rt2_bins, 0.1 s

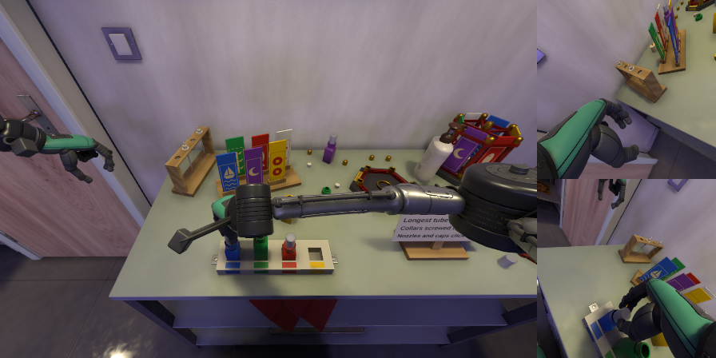R 378 90 927, -2 3 -100, 87 49 0, 15, tips 14 31 124, 23 60 126, 6 61 125, -10 43 56, -22 41 51. L 543 459 967, 1 0 -100, -86 50 -1, 38, tips 15 -20 125, 23 -74 125, 6 -73 125, -10 -40 66, -21 -39 60. Base. Head 0 40. Camera 114 0 1361, 72 0 -70, 0 -100 0

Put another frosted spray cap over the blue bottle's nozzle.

0 128 128 128 128 128 125 254 128 122 130 129 131 129 129 130 129 128 128 128 128 128 128 128 128 128 128 128 128 155 128 128 128 128 128 128 128 128 128 128 128 128 128 128 128 128 128 128 128 128
